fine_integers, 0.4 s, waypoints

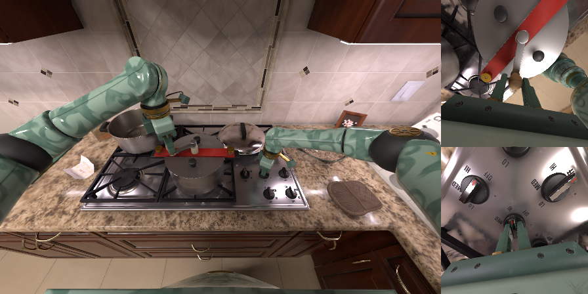R 512 -202 35, 0 1 -100, -86 51 0, 13. L 452 167 262, 0 -1 -100, -87 -50 1, 31. Base. Head 0 45. Camera 111 1 597, 71 0 -71, 0 -100 0
51250,-20154,3525,-15525,27280,73,1280,45196,16674,26183,27106,-15727,-15,3113,0,0,0,13,7846

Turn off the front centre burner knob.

51415,-20423,3569,-15481,27327,43,0,44424,16058,26147,28089,-13980,-57,3107,-3,6,-4,15,7845
